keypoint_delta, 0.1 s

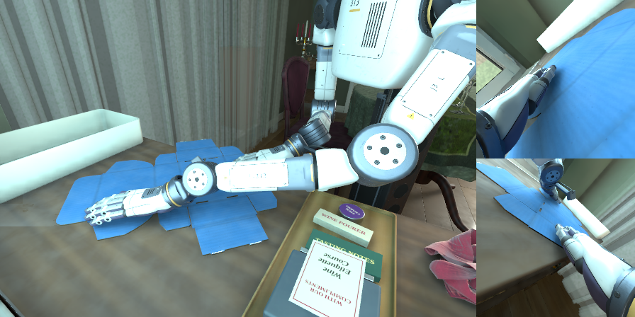R 69 411 604, -32 94 -7, -92 -33 -19, 29, tips 55 104 74, 26 143 98, 4 153 103, -17 144 98, -40 123 85. L -232 414 431, -36 93 -1, 93 36 1, 29, tips 56 -104 74, 26 -143 98, 5 -153 103, -17 -143 99, -40 -123 85. Camera 1099, 1 47 88, 100 -2 0

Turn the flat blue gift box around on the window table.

R497477499504499501512505500t500500501i500500500m505492508r500500501 L496480502507500502519509507t500500500i499502502m505511511r503506506l500500500
